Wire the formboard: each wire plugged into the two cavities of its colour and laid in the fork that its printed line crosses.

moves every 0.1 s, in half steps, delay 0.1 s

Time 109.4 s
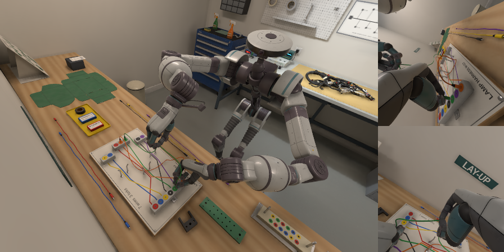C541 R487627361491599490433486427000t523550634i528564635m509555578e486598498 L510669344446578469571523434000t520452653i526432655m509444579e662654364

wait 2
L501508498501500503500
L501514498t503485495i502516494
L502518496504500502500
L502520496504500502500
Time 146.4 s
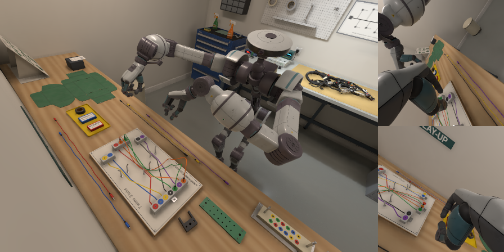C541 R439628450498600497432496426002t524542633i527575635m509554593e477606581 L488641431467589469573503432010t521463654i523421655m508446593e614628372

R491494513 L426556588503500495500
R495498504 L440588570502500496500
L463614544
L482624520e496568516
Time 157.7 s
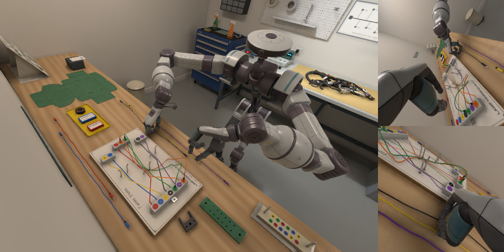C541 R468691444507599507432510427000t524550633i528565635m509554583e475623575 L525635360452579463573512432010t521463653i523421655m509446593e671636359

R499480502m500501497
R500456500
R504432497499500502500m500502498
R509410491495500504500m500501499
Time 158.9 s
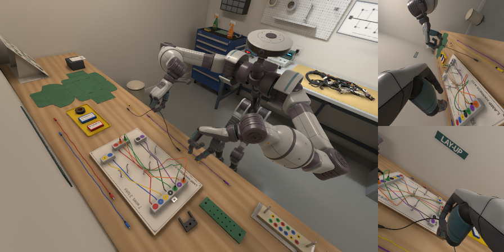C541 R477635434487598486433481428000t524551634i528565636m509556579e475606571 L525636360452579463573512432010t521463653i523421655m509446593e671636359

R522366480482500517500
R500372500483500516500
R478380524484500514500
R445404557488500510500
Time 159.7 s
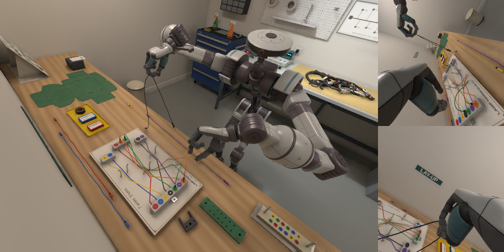C541 R463594447472591470438459434000t524551634i528565635m509556579e480601590 L525636360452579463573512432010t521463653i523421655m509446593e671636359

R420480578e524516570
R437486564e520510552
R450488551
R464490533
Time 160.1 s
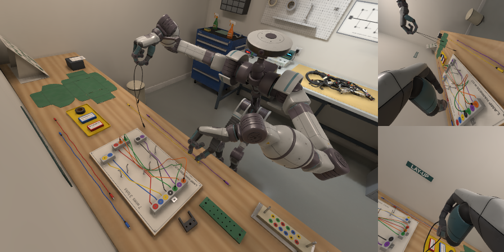C541 R448590462472591469438458434000t524551634i528565635m509556579e485603601 L525635360452579463573512432010t521463653i523421655m509446593e671636359

R478496520
R489496508
R496498503
hold
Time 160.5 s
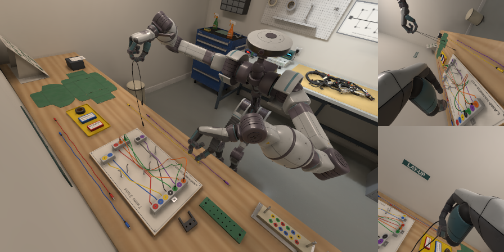C541 R443589466472591469438458434000t524551634i528565635m509556579e485604603 L525636359452579463573512432010t521463653i523421655m509446593e671636359

hold
hold
hold
hold
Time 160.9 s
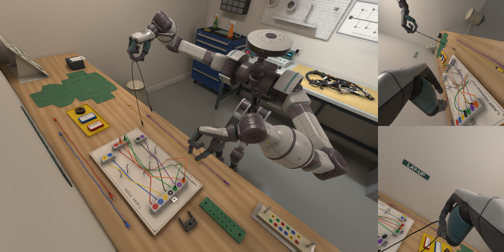C541 R443589466472591469438458434000t524551634i528565635m509556579e486604603 L525635360452579463573512432010t521463653i523421655m508446593e671636359

hold
R500490500
R500478500499498502500
R502456501
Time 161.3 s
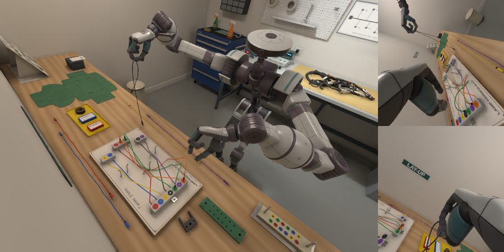C541 R443588466471591469438458434000t524551634i528565635m509556579e485603602 L525636360452579463573512432010t521463653i523421655m508446593e671636359

R503436499
R501412494
R501396485e485454447 L500500500
R505396473e486446438 L494500506
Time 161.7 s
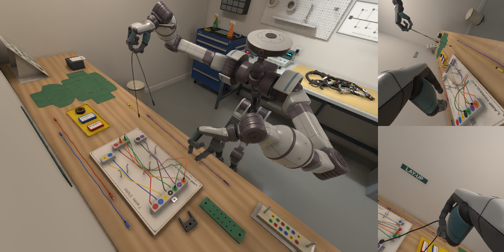C541 R443573465471591469439457433000t524551634i528565635m509556579e483597595 L525635360452579463573512432010t521463653i523421655m508446593e671636359

R509404462e487446432 L485500515
R510424447e488450425 L471500532
R512440436 L457500547
R513462425 L438500565
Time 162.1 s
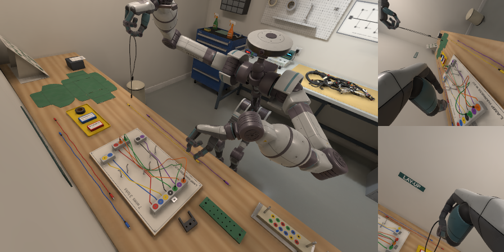C541 R445555456472591469439458433000t524551634i528565635m509556579e480587580 L521635364452579463573512432010t521463653i523421655m508446593e665636359

R515476422 L425496578
R515490417 L416496589500500500500e411494509
R514496419 L413496594e405488513
R516500420 L413496594e402490518
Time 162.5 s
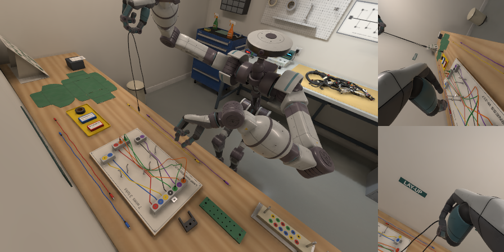C541 R448550440472591469439458433000t524551634i528565635m509556579e479581565 L505635380453580463573512433010t521463653i523421655m508446593e647635361

R517500421 L413496594e399492523
R516500423 L413496594e398492530
R514502428 L413498594e401488533
R511500440 L414496593
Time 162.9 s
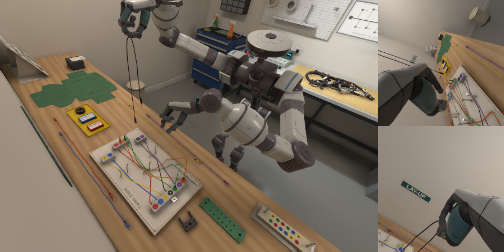C541 R452550424471591469439458433000t524551634i528565635m509556579e479578551 L487634400453580463573512433010t521463653i523421655m509446593e626632367

R509500453 L416498589
R508500468 L425496580
R504500480 L436496570
R503498490 L450498555
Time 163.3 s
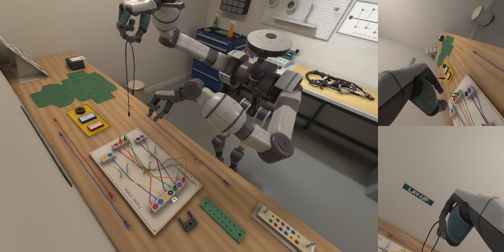C541 R453550415471591469439458433000t524551634i528565635m509556579e480576545 L470634417453580463573512433010t521463653i523421655m508446593e608630376

R502498496 L462500541
L474498527
L484498517
L493500510
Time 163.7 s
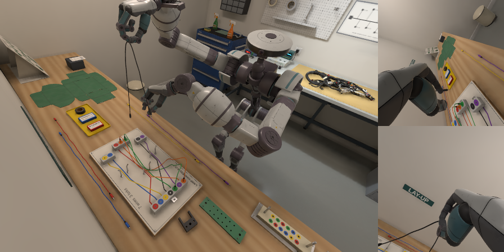C541 R453550414471591469439458433000t524551634i528565635m509556579e480576545 L463633425453580463573512433010t521463653i523421655m509446593e601630380

hold
hold
hold
hold
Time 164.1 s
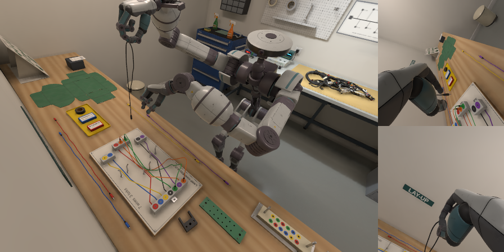C541 R453550414471591469439458433000t524551634i528565635m509556579e480576545 L462633426452580463573512433010t521463653i523421655m508446593e600630381

hold
hold
Le506482494
Le511460488
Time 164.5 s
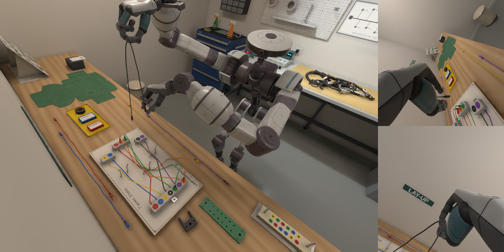C541 R453550414471591469439458433000t524551634i528565635m509556579e480576545 L462633426452580463573512432010t521463653i523421655m508446593e601629380

L500498500e515442485
Le514436487
Le516432488
Le514432491
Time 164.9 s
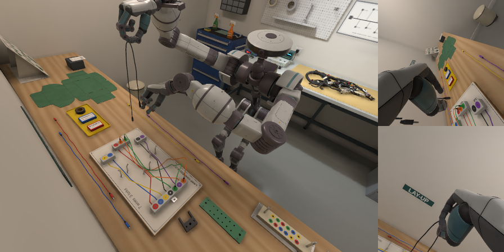C541 R453550414471591469439458433000t524551634i528565635m509556579e480576545 L462633426452579462573512433010t521463653i523421655m509446593e604616377

L501500498e514430494
Le513430498
Le509444500
hold
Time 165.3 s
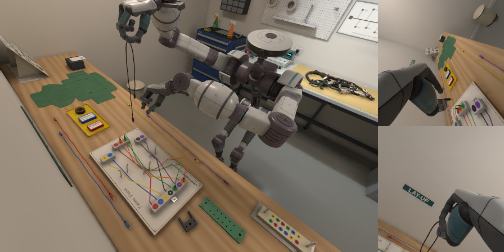C541 R453550414471591469439458433000t524551634i528565635m509556579e480576545 L462633426452579462573512433010t521463653i523421655m509446593e606603377

hold
hold
hold
hold
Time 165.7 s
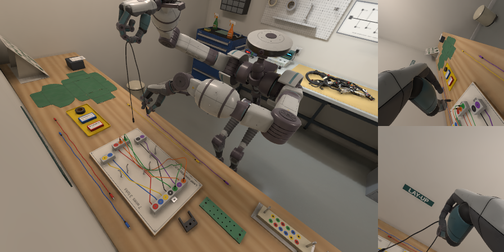C541 R453550414471591469439458433000t524551634i528565635m509556579e480576545 L462633426452579463573512432010t521463653i523421655m509446593e606602377

hold
hold
hold
hold
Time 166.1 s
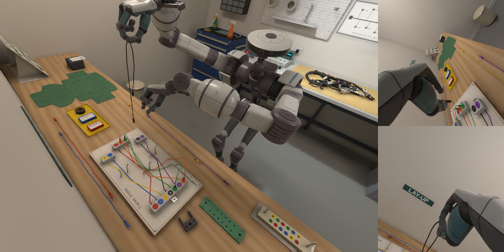C541 R453550414471591469439458433000t524551634i528565635m509556579e480576545 L462633426452579463573512432010t521463653i523421655m509446593e606602377

hold
hold
hold
hold
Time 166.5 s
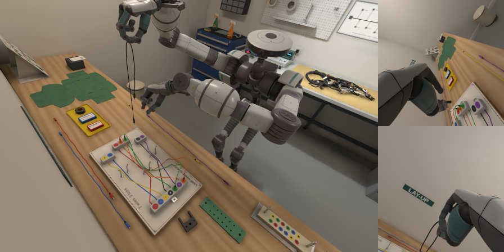C541 R453550414471591469439458433000t524551634i528565635m509556579e480576545 L462633426452579463573512432010t521463653i523421655m508446593e606602377

hold
hold
hold
hold
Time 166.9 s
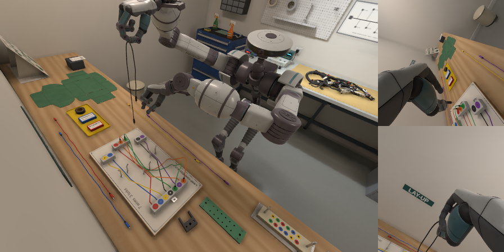C541 R453550414471591469439458433000t524551634i528565635m509556579e480576545 L462633426452579463573512432010t521463653i523421655m509446593e606602377

hold
hold
hold
hold
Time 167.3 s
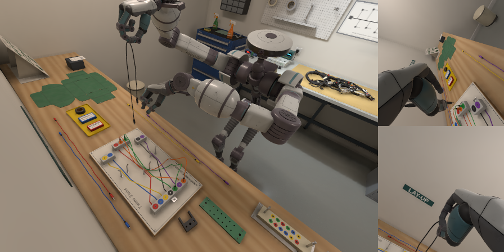C541 R453550414471591469439458433000t524551634i528565635m509556579e480576545 L462633426452579463573512432010t521463653i523421655m508446593e606602377

hold
hold
hold
hold
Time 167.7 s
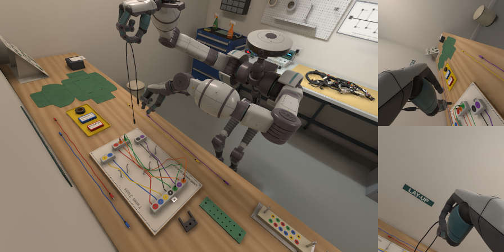C541 R453550414471591469439458433000t524551634i528565635m509556579e480576545 L462633426452579463573512432010t521463653i523421655m508446593e606602377

hold
hold
hold
hold
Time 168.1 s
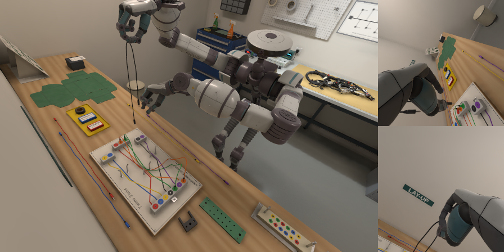C541 R453550414471591469439458433000t524551634i528565635m509556579e480576545 L462633426452579463573512432010t521463653i523421655m509446593e606602377

hold
L498502499
L491510495
L480522491
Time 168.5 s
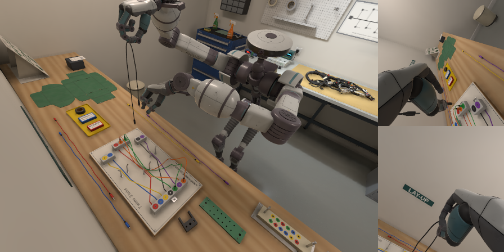C541 R453550414471591469439458433000t524551634i528565635m509556579e480576545 L462633426452579463573512432010t521463653i523421655m508446593e606602377

L460542481
L444554473
L447550467e467526519
L460532469e479512514
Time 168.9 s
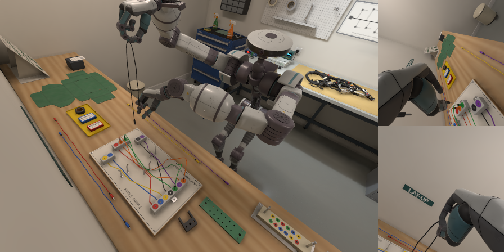C541 R453550414471591469439458433000t524551634i528565635m509556579e480576545 L453642422452580463573512432010t521463653i523421655m509446593e600608380

L476514476e486508509
L488502484
L492498489
L493498492t500498500i500502500
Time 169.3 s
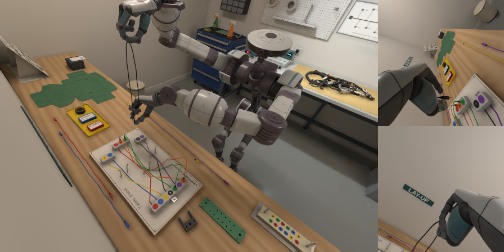C541 R454550414471591469439458433000t524551634i528565635m509556579e480576545 L449645417452580463573512432010t521463653i523421655m508446593e598609381

L494502494t500495500i500505500
L496500498
L498500499t500499500i500501500
Lt501495499i501505499m500500499
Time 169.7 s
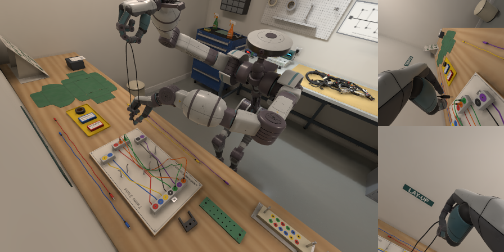C541 R453550414471591469439458433000t524551634i528565635m509556579e480576545 L448645416452580463573512432003t521459653i524425655m508446593e598610382

Lt500499500i500502500m500500501
Lt500496500i501505500m500500501
Li500504500m500500501
Lt500496500i501505500
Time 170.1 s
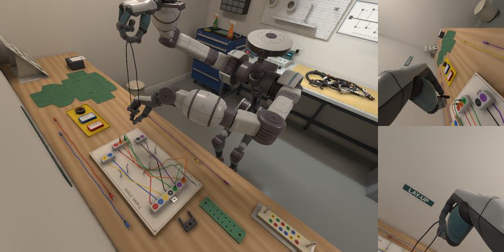C541 R453550414471591469439458433000t524551634i528565635m509556579e480576545 L448645416452580463573512432000t522456653i524429655m508446593e598610382

Lt500501500i500501500
Lt500494498i501506498m500500498
Lt501489497i502511496m500501496
Lt501485496i502514495
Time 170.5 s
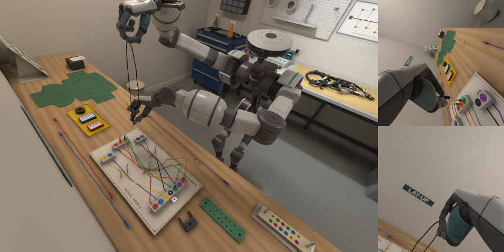C541 R453550414471591469439458433000t524551634i528565635m509556579e480576545 L448645416452579463573512432000t521455653i525432655m509446592e598610382

Lm500500496
Lm500500496
Lt502486495i503514495m500500496
Lm500500496
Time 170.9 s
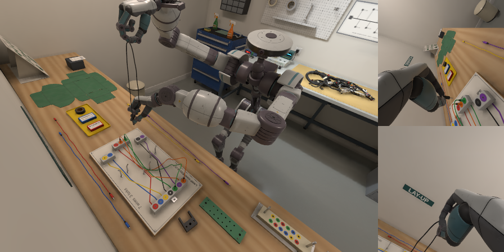C541 R453550414471591469439458433000t524551634i528565635m509556579e480576545 L448645416452580463573512432000t521454653i525432655m509446587e598610382

Lm500500496
Li502515494m500500496
R502508501 L503506499m500500496
R503524499 L509520500502500501500
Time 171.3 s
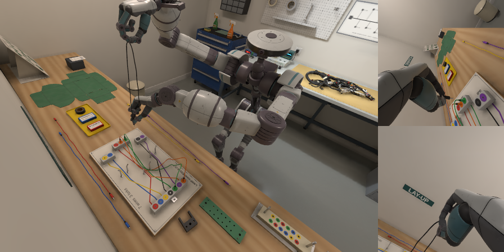C541 R453550414471591469439458433000t524551634i528565635m509556579e480576545 L448645416452579463573512432000t521453653i526432655m509446582e598610382

R504550500 L518540500501500503500m500499498
R505578498 L522560501501500503500e523532483
R506592501 L521570500501500503500m500498499e522538484
R506592501 L513568500501500503500e515540490
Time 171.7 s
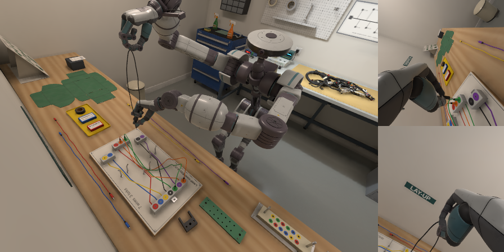C541 R455562414471590469439457433000t524551634i528565635m509556579e477583549 L451654416451579463573514433000t521453653i526432655m509445579e602616378

R506574501 L506558501e510534494
R506556501 L503542499e500524500
R504530502 L500524500e499516502
Le503506499
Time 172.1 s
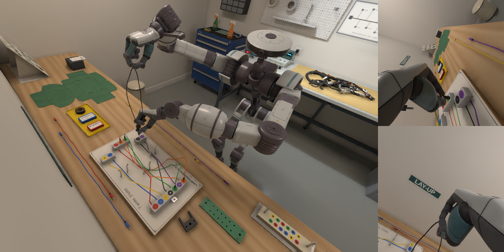C541 R456576414471590469439457433000t524551634i528565635m509556579e476589553 L452665416450579463572515433000t521453653i526432655m509444579e603622378

L500502500
R501500498
hold
hold
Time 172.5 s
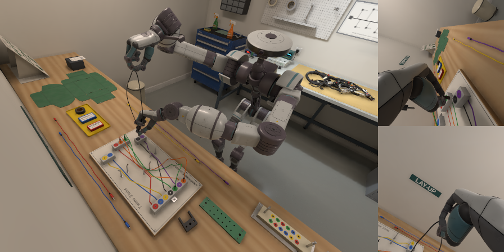C541 R456577414471591469439458433000t524551634i528565635m509556579e476589553 L452666416450579463572515433000t521453653i526432655m509444579e603622378

hold
L503504499
L504508497
L499510497
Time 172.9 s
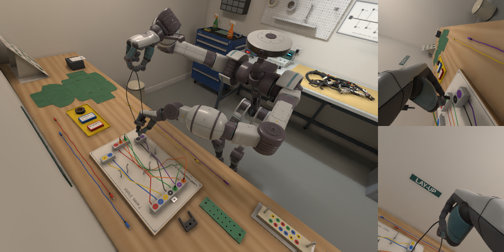C541 R456577414471591469439458433000t524551634i528565635m509556579e476589553 L453666416450579463572515433000t521453653i526432655m509444579e603622378

L495506497
L492506498
L492506498
L493506501
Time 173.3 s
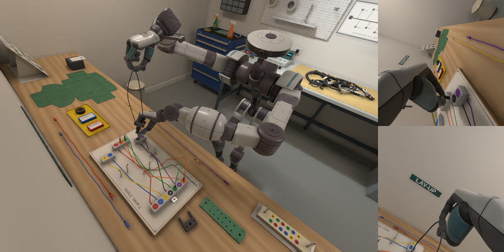C541 R456577414471591469439458433000t524551634i528565635m509556579e476589553 L452668416450579463572515433000t521453653i526432655m509444579e602623378

L496504500
L500504500
L503504499
L504504500
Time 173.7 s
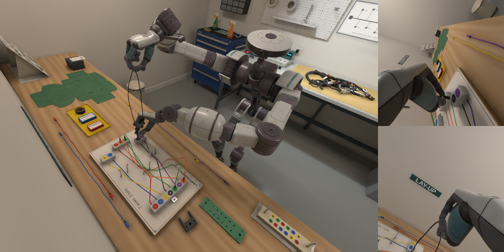C541 R456577414471591469439458433000t524551634i528565635m509556579e476589553 L451669416450579463572515433000t521453653i526432655m509444579e602624379

L506504501
hold
R500500500
hold
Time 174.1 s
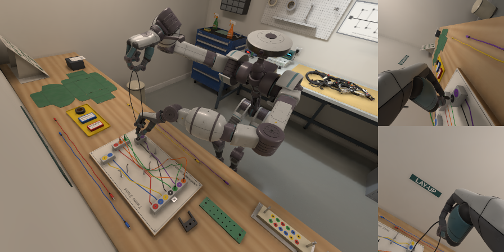C541 R456577414471591469439458433000t524551634i528565635m509556579e476589553 L452669416450578463572515433000t521453653i526432655m509444579e603624378

hold
L501502498
hold
hold
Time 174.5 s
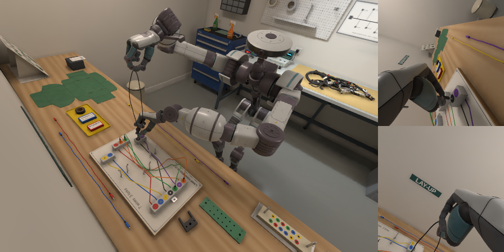C541 R456577414471591469439458433000t524551634i528565635m509556579e476589553 L452669416450578463572515433000t521453653i526432655m509444579e603624378

hold
L499506497502500501500t502485495i502516494
L499512497504500502500
L500516496504500502500
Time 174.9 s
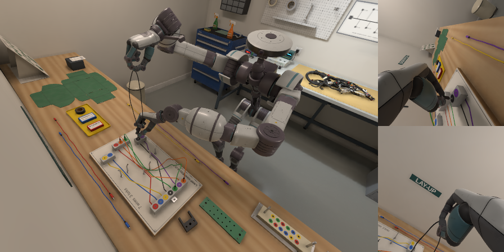C541 R456577414471591469439458433000t524551634i528565635m509556579e476589553 L452670416450579464572516433000t521453653i525432655m509444579e603625378

L502514496503500504500
L502518496503500504500
L500522496504500502500
L498522495504500502500
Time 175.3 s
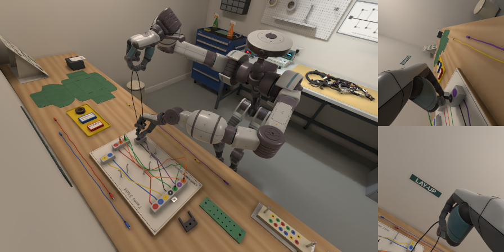C541 R456577414471591469439458433000t524551634i528565635m509556579e476589553 L452671416447578466572519433000t519453652i525432655m509444579e605628377

L498524495
L500524496
hold
L498522495501498498500
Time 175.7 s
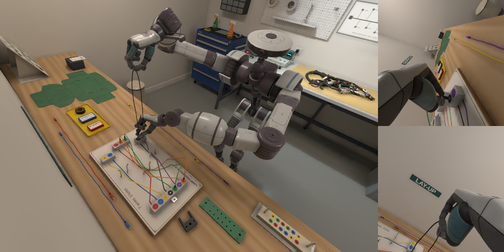C541 R456577414471591469439458433000t524551634i528565635m509556579e476589553 L452672416446577467571521433000t518452652i525431655m509444579e605629377

hold
hold
hold
L501510494e501490498
